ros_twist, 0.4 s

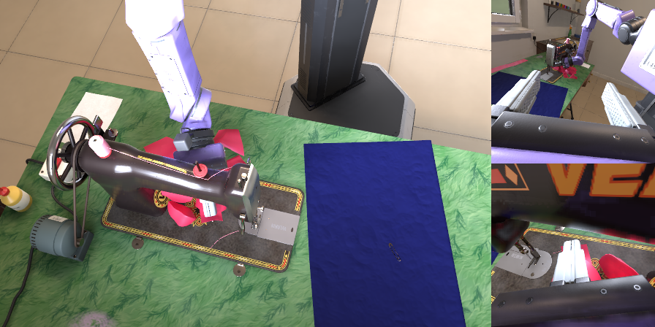R 306 -616 53, 86 -32 -41, -35 -94 0, 0. L 464 35 330, -39 -92 -7, -92 39 2, 94. Camera 604 -628 839, -40 14 -91, 49 87 -9

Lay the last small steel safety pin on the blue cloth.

right_twist: {linear: {x: 0.003, y: -0.001, z: 0.009}, angular: {x: -0.02, y: -0.04, z: 0.00}}
right_gripper: {position: 0.001}
left_twist: {linear: {x: 0.000, y: 0.000, z: 0.000}, angular: {x: 0.00, y: 0.00, z: 0.00}}
left_gripper: {position: 0.094}
